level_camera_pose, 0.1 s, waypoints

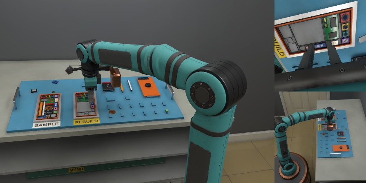R -153 664 922, 0 100 0, -23 0 97, 31. Camera 710, 4 55 83, 100 -8 0
R462666481500600500477500597031

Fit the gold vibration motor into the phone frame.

R457664482500600500464500593020
